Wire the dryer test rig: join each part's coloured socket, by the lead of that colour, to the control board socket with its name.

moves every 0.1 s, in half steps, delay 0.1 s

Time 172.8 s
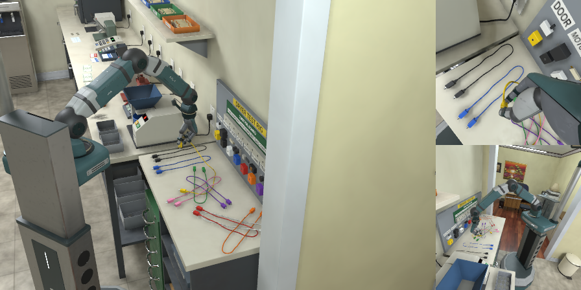C530 R456762721450579464564562546002t513535625i516558626m506545562e419647674

R506502538514452486500i503484494
R508504537512452484500
R510504537511452482500
R512506537511452482500t502516495
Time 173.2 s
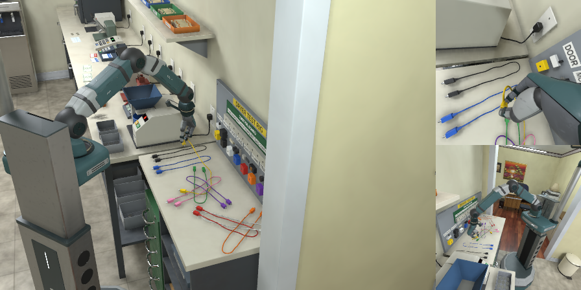C530 R459763730477588457546548575002t513534625i516557626m506545562e416647677

R509506535509452480500t503518494i503482493
R511508533509452478500t503521493i503479492
R513510532509452476500t504523491i503477490
R515510532509452476500t505526490i503475489
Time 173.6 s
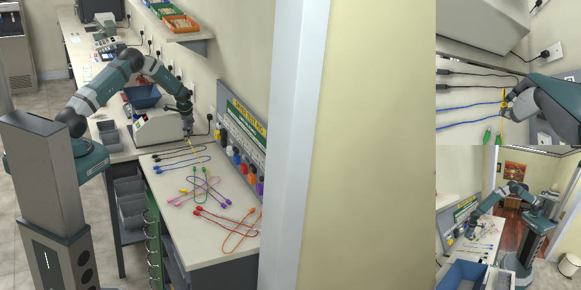C530 R463765737506592460523537590001t512535625i516557626m506545562e414648679

R517512532506454475500t506528489i505472487
R519514530506454473500
R519514530504456473500
R521514529504456471500
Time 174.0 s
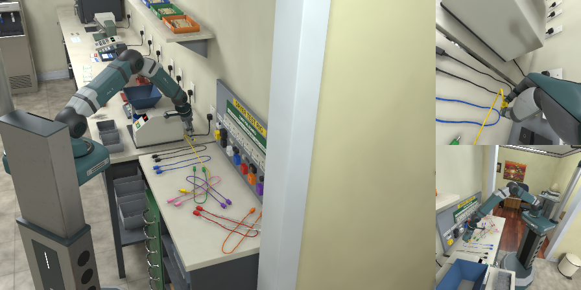C530 R467768743532590470500532595001t512535624i516557626m506545562e414650681

R521516529503456469500
R520516527503458469500
R520516527501462469500
R520514523500466472500
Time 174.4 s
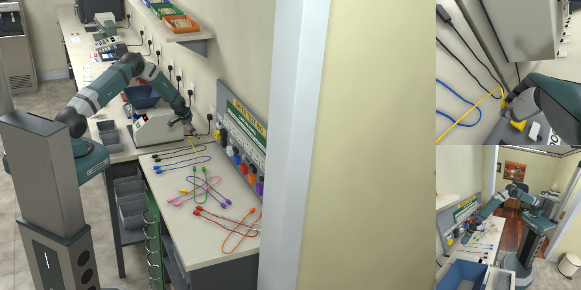C530 R474771751561578487476534591001t512535624i516557626m506545562e414655684

R520512523500470474500
R523514521501478478500t507524490i505475489
R529512520501484482500t506517494i503483493
R529510516500492488500t505514496i502486495
